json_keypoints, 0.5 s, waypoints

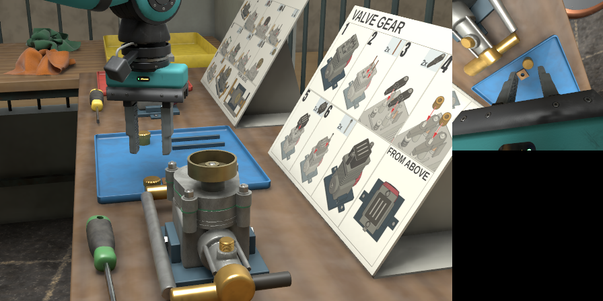R 445 218 82, 0 -1 -100, -95 30 0, 38. Camera 395 -604 373, 18 92 -35, 98 -20 0
{"arm": {"points": [445.1, 219.0, 201.9, 472.6, 209.3, 81.9, 417.0, 227.0, 81.9]}}

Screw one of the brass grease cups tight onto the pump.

{"arm": {"points": [443.8, 219.3, 148.1, 471.8, 211.0, 28.1, 415.8, 227.4, 28.0]}}
